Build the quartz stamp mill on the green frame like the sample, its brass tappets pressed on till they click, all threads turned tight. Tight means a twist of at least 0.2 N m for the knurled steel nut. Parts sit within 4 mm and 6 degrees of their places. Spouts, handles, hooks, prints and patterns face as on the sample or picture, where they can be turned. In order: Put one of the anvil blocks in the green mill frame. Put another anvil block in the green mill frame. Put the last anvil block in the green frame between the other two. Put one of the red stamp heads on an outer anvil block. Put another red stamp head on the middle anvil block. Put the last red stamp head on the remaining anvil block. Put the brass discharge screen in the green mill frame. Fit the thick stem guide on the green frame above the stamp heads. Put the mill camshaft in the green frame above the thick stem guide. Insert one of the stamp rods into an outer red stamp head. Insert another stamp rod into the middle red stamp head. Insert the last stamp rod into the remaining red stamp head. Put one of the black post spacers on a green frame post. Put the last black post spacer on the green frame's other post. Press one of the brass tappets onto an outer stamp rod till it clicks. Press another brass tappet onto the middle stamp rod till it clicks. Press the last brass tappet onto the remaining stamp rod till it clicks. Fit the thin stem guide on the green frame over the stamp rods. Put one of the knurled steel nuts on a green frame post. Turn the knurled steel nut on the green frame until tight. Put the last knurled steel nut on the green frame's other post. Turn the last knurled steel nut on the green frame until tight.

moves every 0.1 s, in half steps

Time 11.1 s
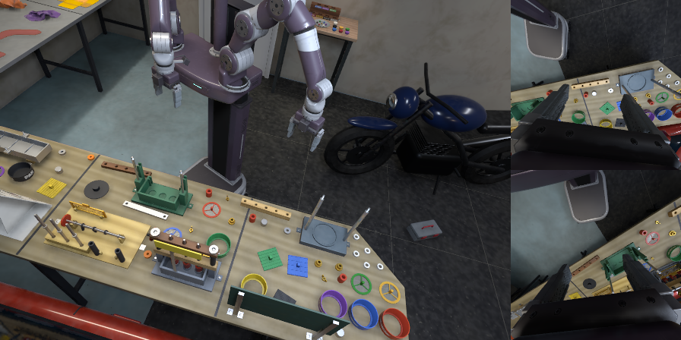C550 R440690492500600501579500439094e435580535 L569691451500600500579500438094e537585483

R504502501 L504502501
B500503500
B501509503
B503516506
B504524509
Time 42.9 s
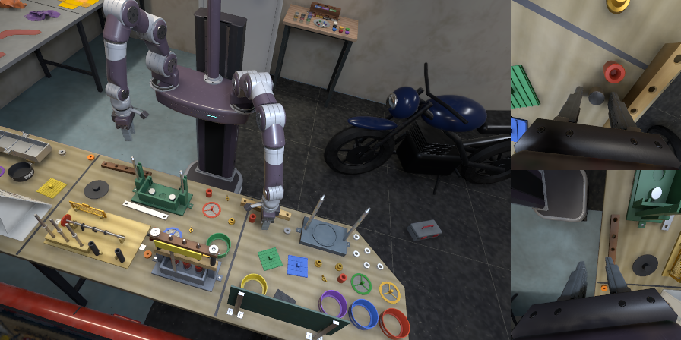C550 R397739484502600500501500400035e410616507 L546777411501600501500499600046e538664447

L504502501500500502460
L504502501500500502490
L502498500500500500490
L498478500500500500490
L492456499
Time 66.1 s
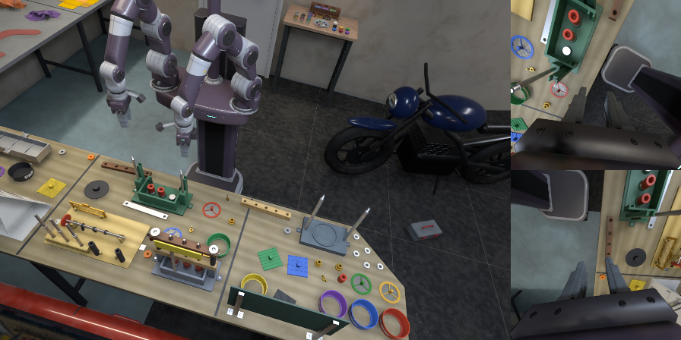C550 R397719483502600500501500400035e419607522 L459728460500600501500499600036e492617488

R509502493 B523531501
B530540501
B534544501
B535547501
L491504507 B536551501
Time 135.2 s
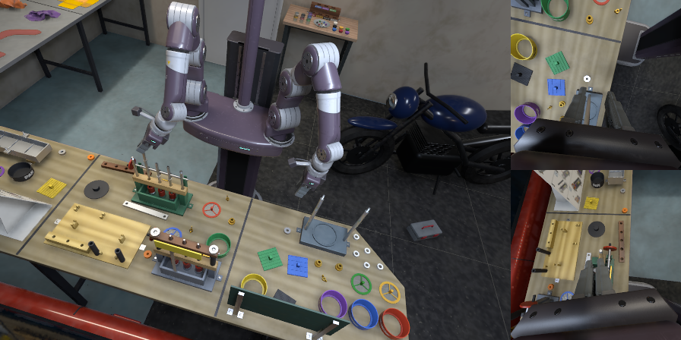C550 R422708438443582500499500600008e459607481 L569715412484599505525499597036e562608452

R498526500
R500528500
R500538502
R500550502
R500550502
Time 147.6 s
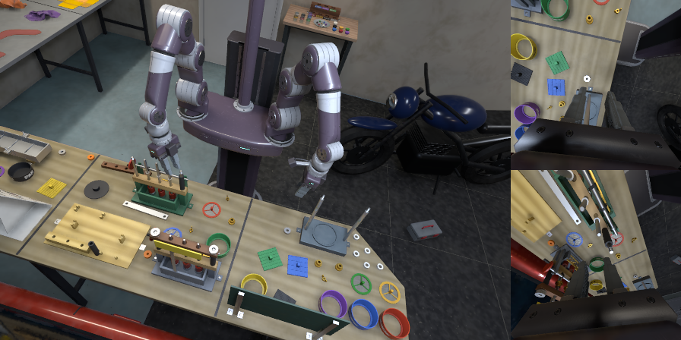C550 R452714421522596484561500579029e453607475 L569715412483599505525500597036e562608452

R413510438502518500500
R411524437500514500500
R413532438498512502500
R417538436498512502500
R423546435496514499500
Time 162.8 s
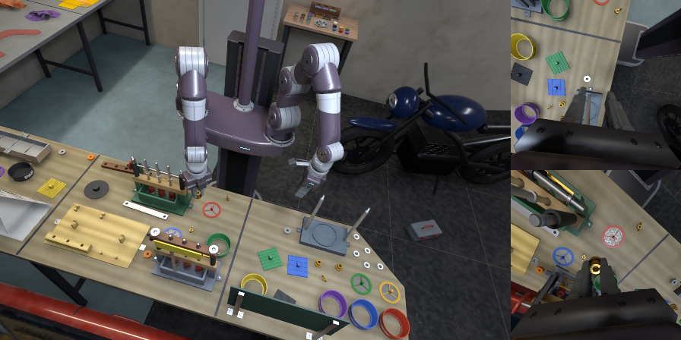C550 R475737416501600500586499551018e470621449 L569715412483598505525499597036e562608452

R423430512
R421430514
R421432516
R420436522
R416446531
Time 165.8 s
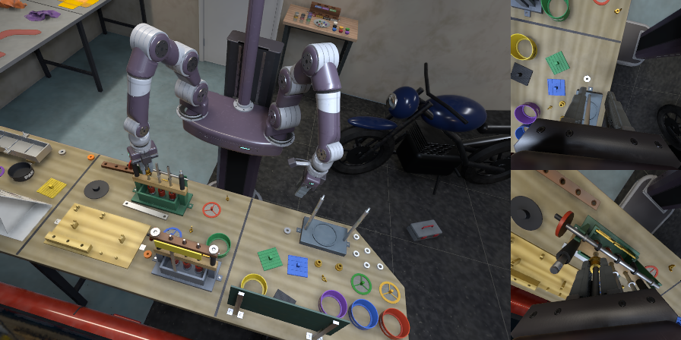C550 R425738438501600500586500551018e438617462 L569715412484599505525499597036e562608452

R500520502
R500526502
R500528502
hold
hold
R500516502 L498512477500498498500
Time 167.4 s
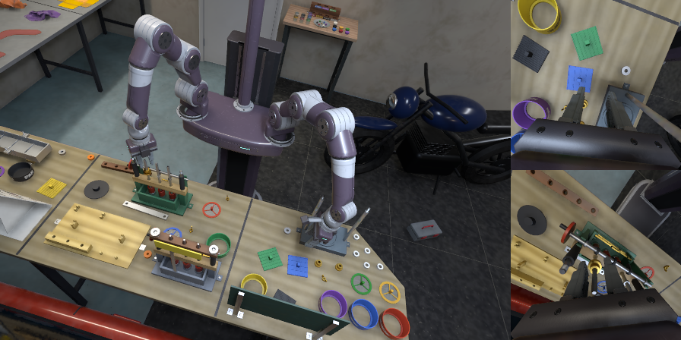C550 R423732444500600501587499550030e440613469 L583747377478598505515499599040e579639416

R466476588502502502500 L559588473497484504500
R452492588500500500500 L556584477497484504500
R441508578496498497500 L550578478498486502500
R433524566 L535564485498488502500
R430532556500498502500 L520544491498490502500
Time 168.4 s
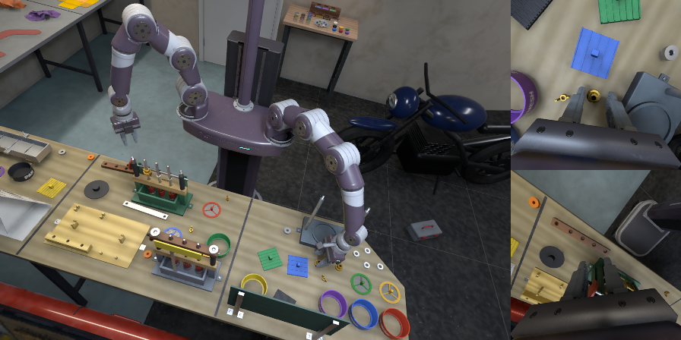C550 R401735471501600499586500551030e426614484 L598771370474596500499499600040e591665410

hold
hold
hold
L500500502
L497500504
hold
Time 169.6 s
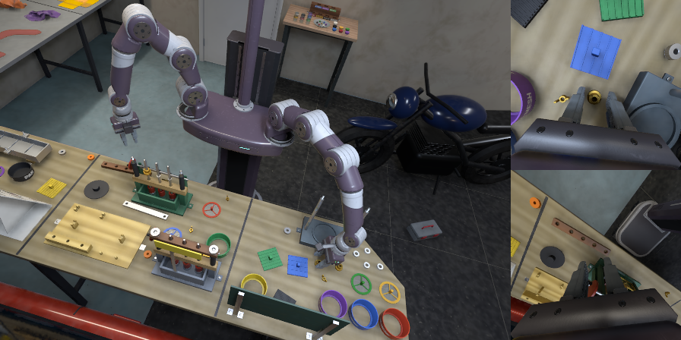C550 R401735471500600499586500551030e426614484 L598774370474596500500500600040e591668409

L502518500
hold
L500502502
hold
L500502502500500500460
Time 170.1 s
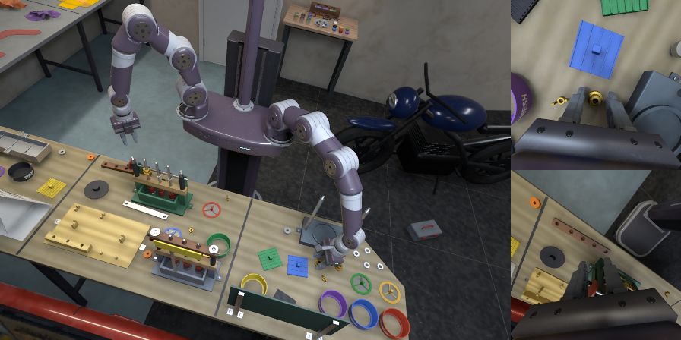C550 R401735471500600499586500551030e426614484 L598777369474596500500500600040e592670409

hold
hold
hold
L498498502
L493484503
L485468506
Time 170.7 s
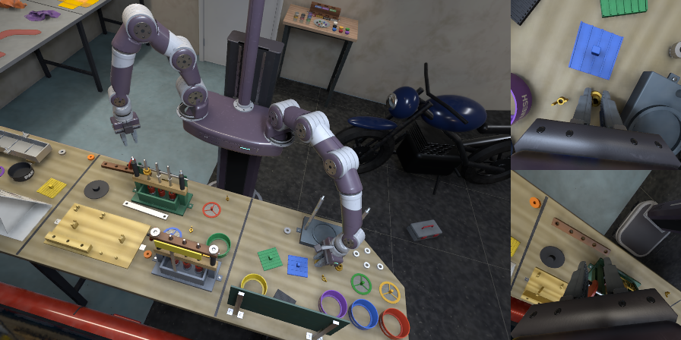C550 R401735471500600499586500551030e426614484 L598775369474597500500500600020e591668409

L465458515
L444452523500502500500
L424450531
L416448533502504500500
L412448535502504500500
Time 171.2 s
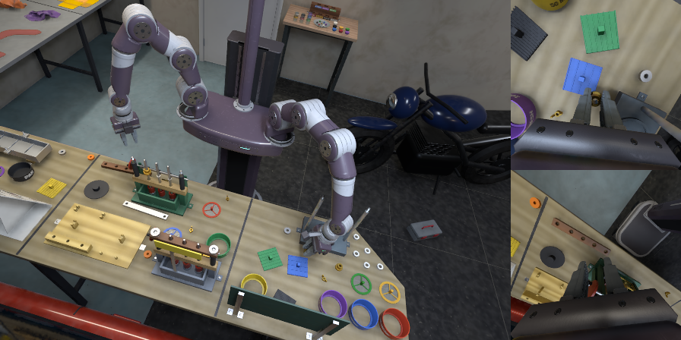C550 R401735471500600499586500551030e426614484 L582762376475597500502500600020e581650411

L412448535
L412448535500504502500
L413450537
L413450537502504500500
L413448537502506500500
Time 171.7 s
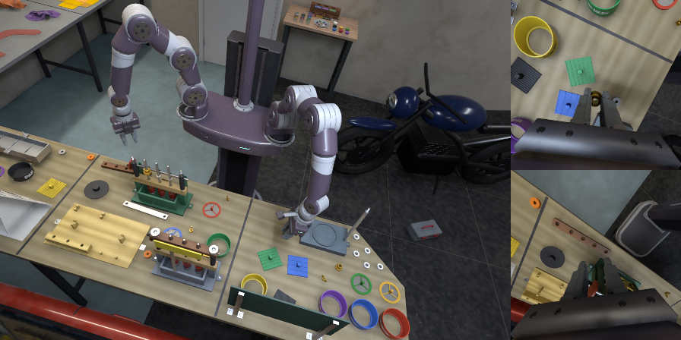C550 R401735471500600499586500551030e426614484 L558748385476597501505500600020e565633419

L413448539500506500500
L413448541500504500500
L413448541502504500500
L413452541502506500500
L411456541500506502500
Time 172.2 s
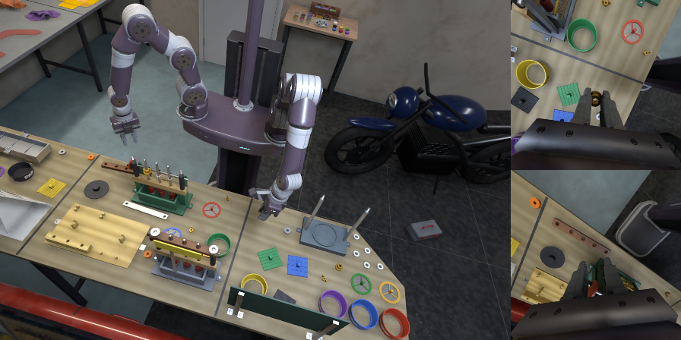C550 R400735471500600499586500551030e426614484 L534734396477597502510500600020e550620431

L409462540500506502500
L406466542502506502500
L404470542502506502500
L402472541500506502500
L402476541
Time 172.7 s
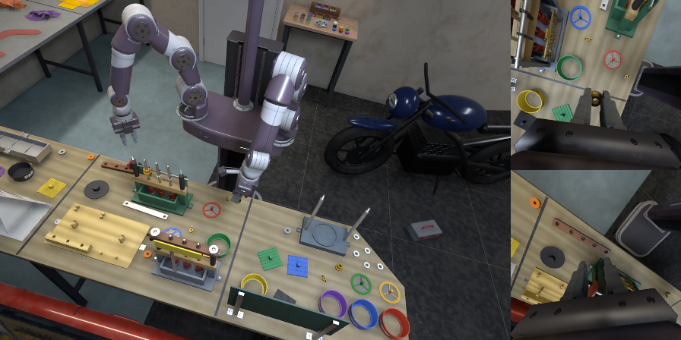C550 R400735471500600499586500551030e426614484 L508724408478598503515500599020e538613443

L403478539502504502500
L401480539501506504500
L401482539501504504500
L401482539502504502500
L401482539502504502500
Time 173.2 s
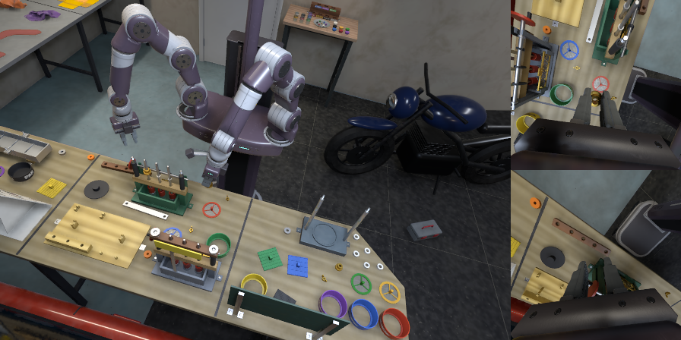C550 R400735471500600499586500551030e426614484 L481719419478597504519500598020e527613449

L401484539501504504500
L401486539501506504500
L399486539
L398488541500504502500
L398490541499504504500
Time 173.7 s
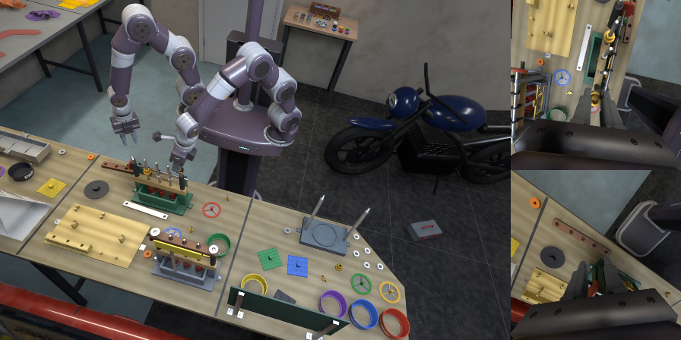C550 R400735471500600499586500551030e426614484 L453715430478597506523500597020e513617453

L405492538501504504500
L414496533502504502500
L435502524
L459508518499502504500
L480506509
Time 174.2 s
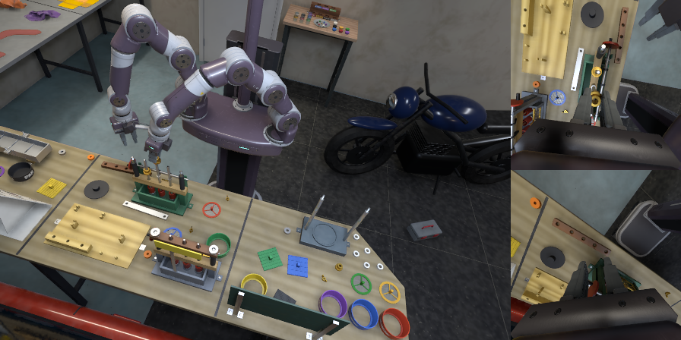C550 R400735471500600499586500551030e426614484 L433715437476597507526500597020e502623455

hold
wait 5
L504502501
hold
L504500501
hold
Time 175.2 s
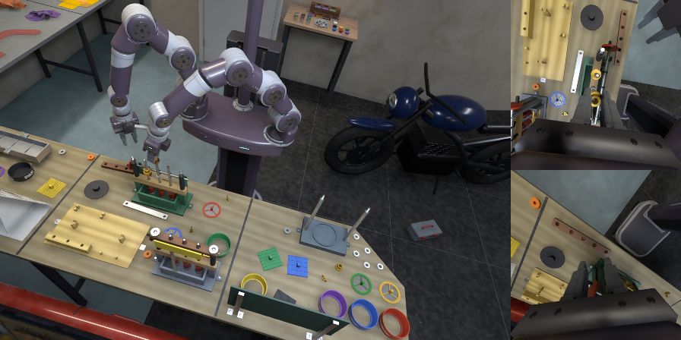C550 R400735471501600499586500551030e426614484 L432715437476597507526500597020e502624455

hold
L504508499501500496500
L507516497501500494500
L507522497
L504524501
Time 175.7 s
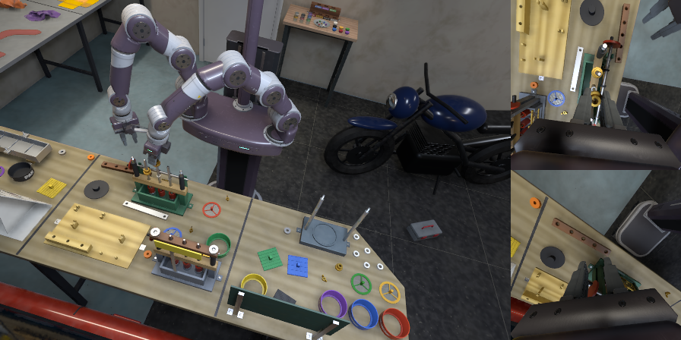C550 R400735471501600499586500551030e426614484 L433718437478597507526499597020e500625454

L504534503
L502544502
L502550502
L504552503
L502542500
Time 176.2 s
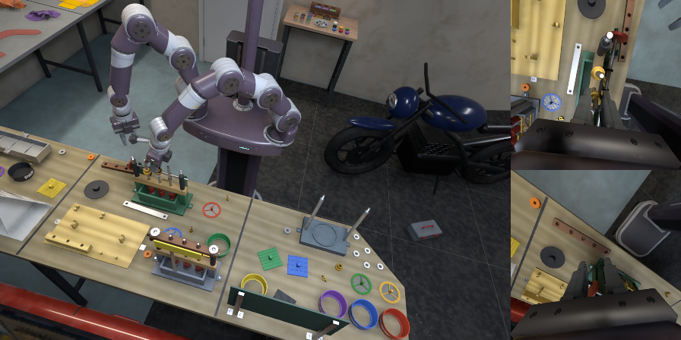C550 R400735471501600499586500551030e426614484 L433731437478597507526499597020e496631452

L502530502
L504524503
L502520502
L502520500
L502518500
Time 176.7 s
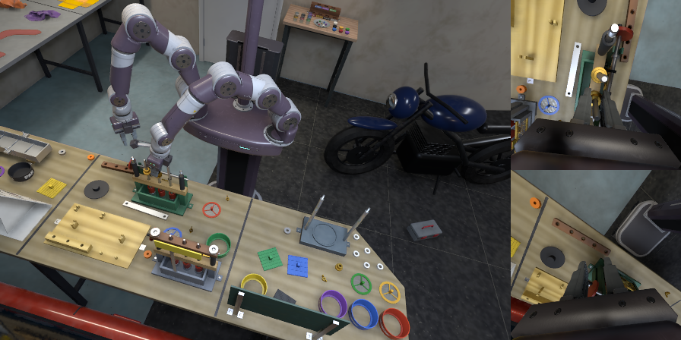C550 R400735471500600499586500551030e426614484 L432736437478597507526499597020e494634452

L504526503
L504534503
L506540503
L506542503
L506538503
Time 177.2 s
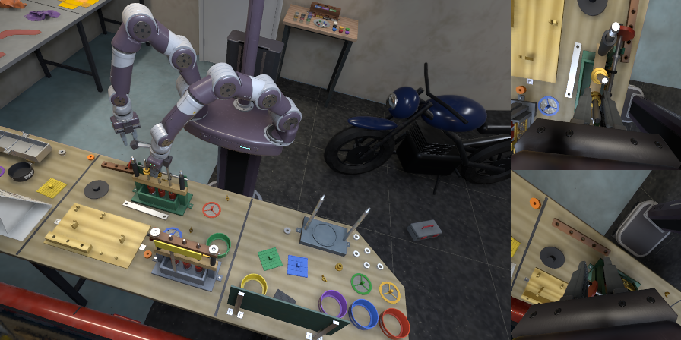C550 R401735472500600499586500551030e426614484 L432737437477597506526500597020e493636451

hold
hold
L508522503
L510510502
L508504501
L508502501500500498511
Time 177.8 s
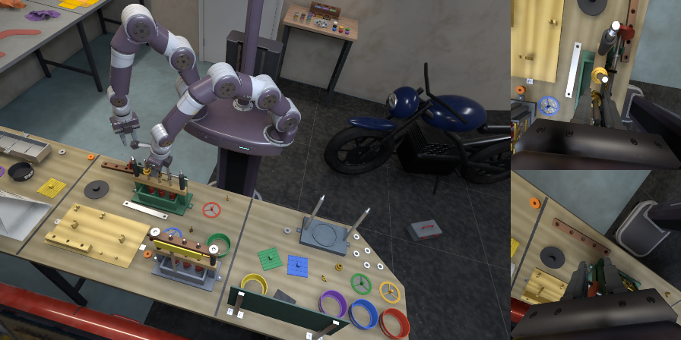C550 R400735471501600499586500551030e426614484 L432737437477597506526500597020e494635452

L508502503500500498500
hold
hold
L502498500
L502478500
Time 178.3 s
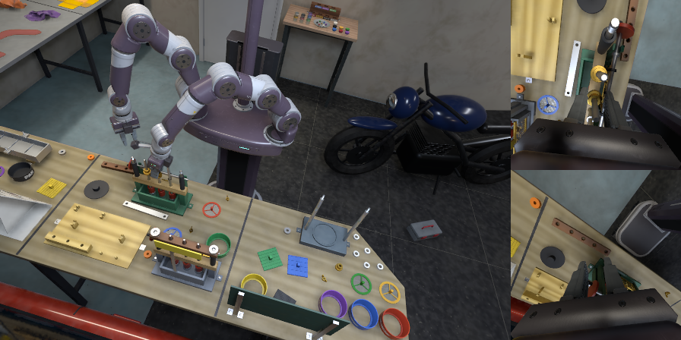C550 R400735471501600499586500551030e426614484 L433737437478597507526499597031e494635452

L504454501
L511430498500504500500
L521412493500508498500
L541414484500510498500
L560426477500510498500
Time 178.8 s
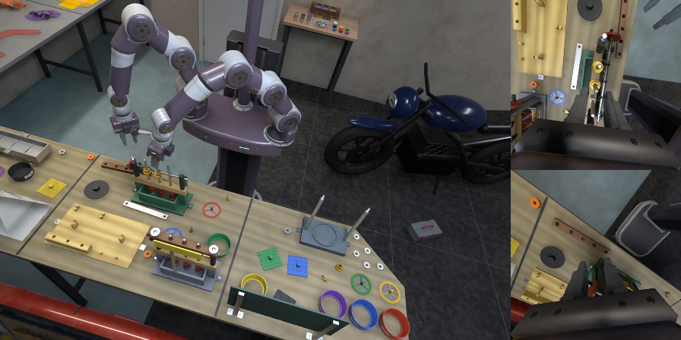C550 R400735471501600499586500551030e426614484 L438717435479597508530499595031e503624453

L580446470500512498500
L595466464500512500500
L599486461500512500500
L603500462500510500500
L601512463502510500500
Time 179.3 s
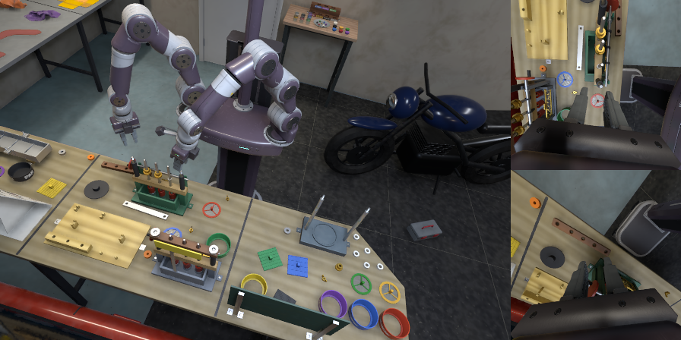C550 R400735471501600499586500551030e426614484 L462709425479597510540500592031e520613452

L601518461502510500500
L601526461500510500500
L601530461500508500500
L601534461500508498500
L599538463500508498500
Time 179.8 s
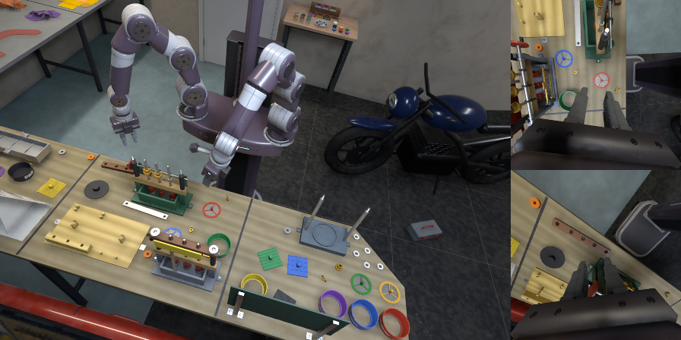C550 R400735471501600499586500551030e426614484 L489715414478597513548499588031e531612446

L597540463500508500500
L599540463500508500500
L599542463498508498500
L599544463498510498500
L597544465499510496500
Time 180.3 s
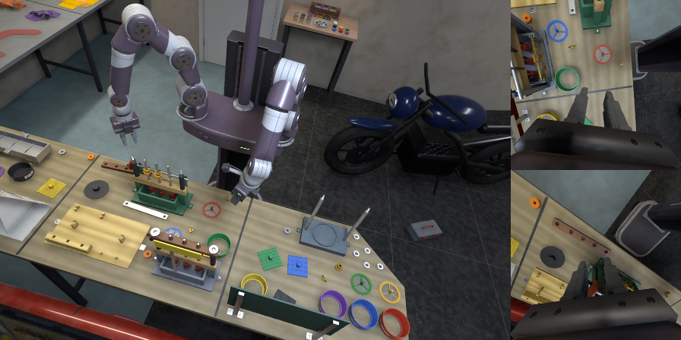C550 R400735471501600499586500551030e426614484 L514725404478596515555499584031e540616436

L597544463497508495500
L597546463497510495500
L597546463495512493500
L599546463493512491500
L599546465492512489510
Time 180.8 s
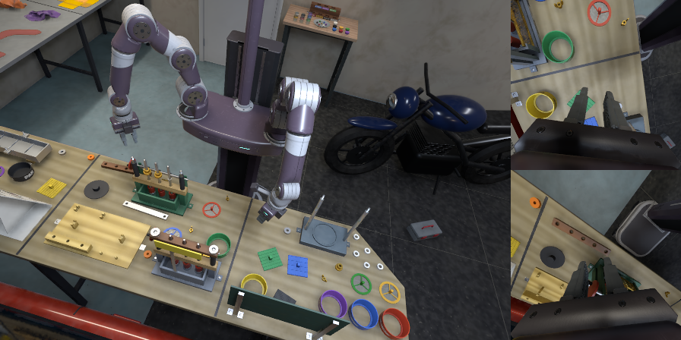C550 R400735471501600499586500551030e426614484 L540737393483598514563500578031e552625424

L599544465490514488500
L601544465490516488500
L600542469490516488500
L600542469488518488500
L602540470488518488500
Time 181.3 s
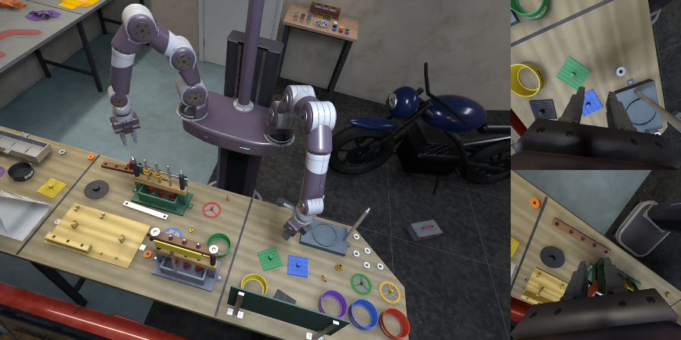C550 R400735471501600499586500551030e426614484 L567748383494600506574500568041e564634417

L602540470488518488500
L602538470488518488500
L602538470486520488500
L602538470485520490500
L602538470485520490500
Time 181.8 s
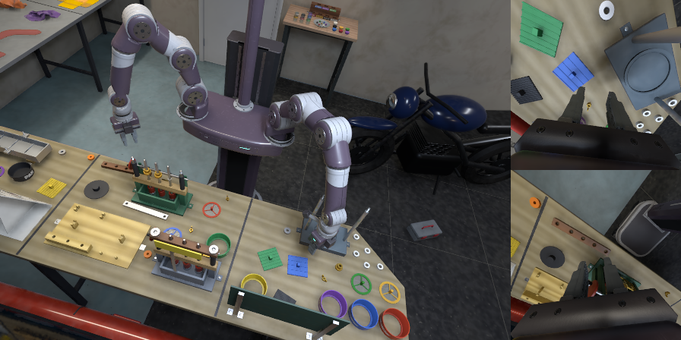C550 R400735471501600499586500551030e426614484 L595758374503600495585500553041e578644414

L602540470485522490500
L598540469483524491500
L589540474483526491500
L576538478483524491500
L551528486487520494500
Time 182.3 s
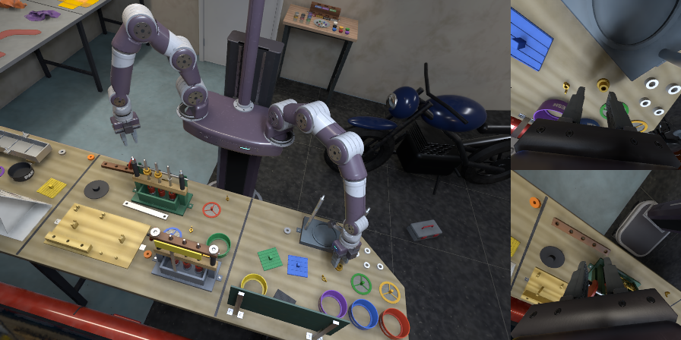C550 R401735471500600499586500551030e426614484 L619768366507598480594500533041e593659414

L525518494491514494500
hold
L502504502498502498500
hold
hold
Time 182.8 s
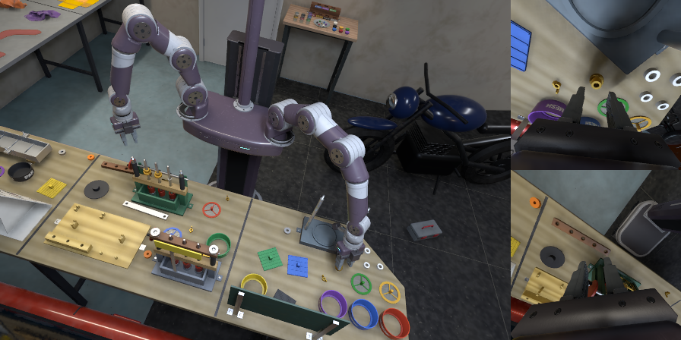C550 R401735471500600499586500551030e426614484 L623771365508597476596499527041e595661415

hold
hold
L498500502
L496500501
hold
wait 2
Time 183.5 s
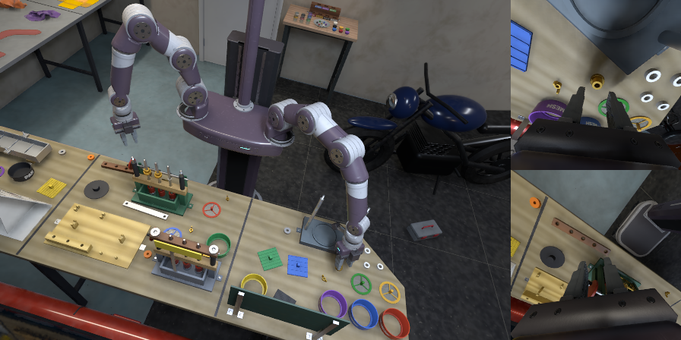C550 R401735471500600499586500551030e426614484 L622771365508597476596499527041e594661414

L500514500500502502500
L500526500
L500526502500500502500
L500520502
L500514502
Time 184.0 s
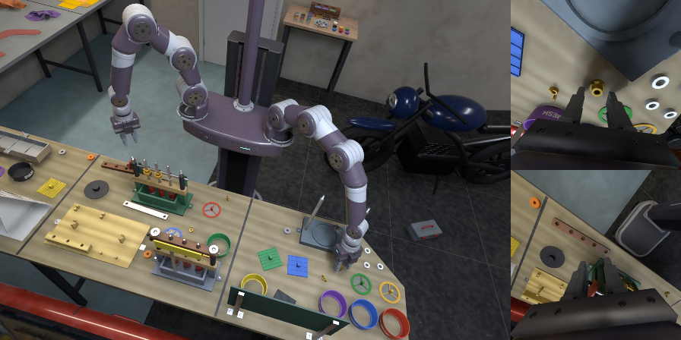C550 R401735471500600499586500551030e426614484 L622776364506597476596501526041e595666414

L500510502
L500506502
hold
hold
L500502502500500500460
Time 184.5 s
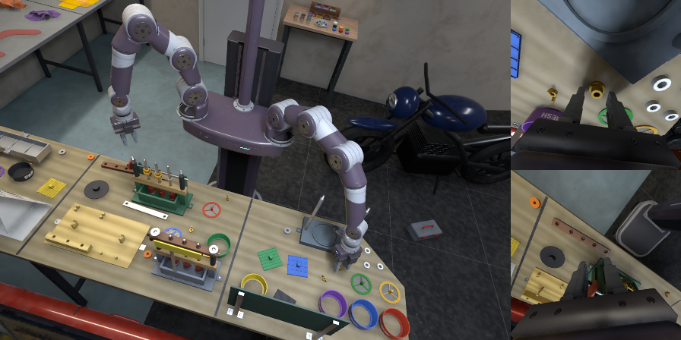C550 R401735471500600499586500551030e426614484 L622777364506597476596501526036e595667414

hold
hold
hold
L496492499500502500500
L490478500500504500500
Re506498501 L474466500502510500500e487458494
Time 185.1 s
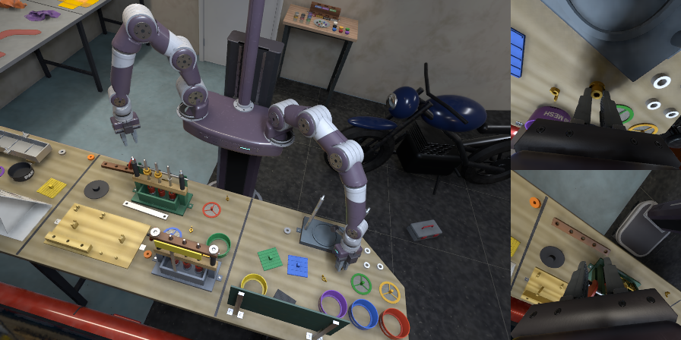C550 R401735471500600499586500551030e426614484 L621775364506597476597501525020e595665414

L448458498506520501500
L424456496510526502500
L410456494510530502500
L401458497510534502500
L399458500508536501500
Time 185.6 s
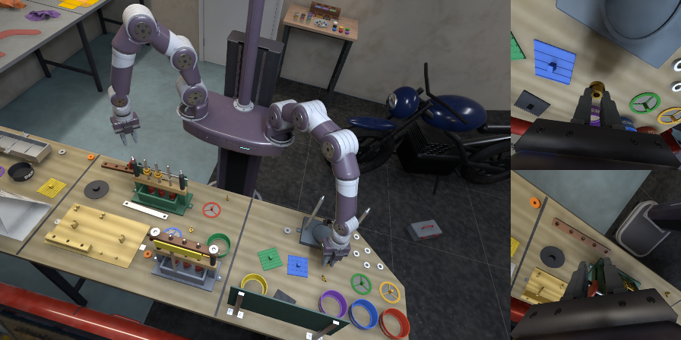C550 R401735471500600499586500551030e426614484 L601763363500598482600500500020e583652411

L400458502508534501500
L400458504508534501500
L397460508506536501500
L399460512504536501500
L400458519502536502500
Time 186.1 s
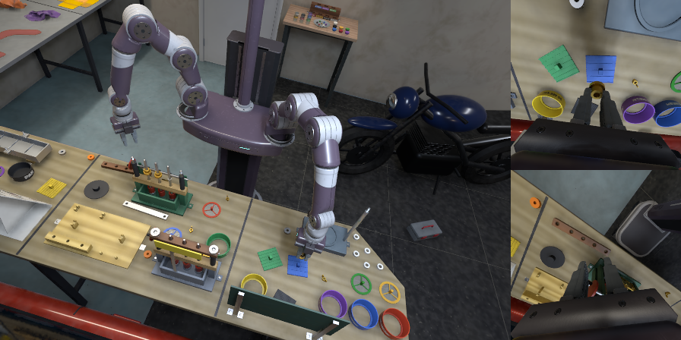C550 R400735471500600499586500551030e426614484 L573751365496599488595500467020e567640412

L401458523500538502500
L402460529499536504500
L405462536497534504500
L402462541497534504500
L404464544497532506500
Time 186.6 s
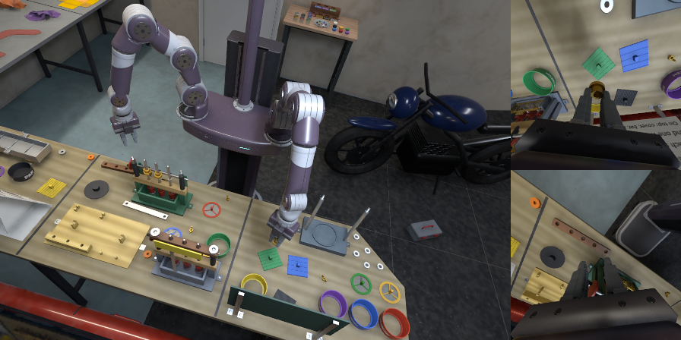C550 R400735471500600499586500551030e426614484 L546740373491599488578500438020e552628421

L408466546497530506500
L407468550497530506500
L407470552497528506500
L406470554497528506500
L408472554499526506500
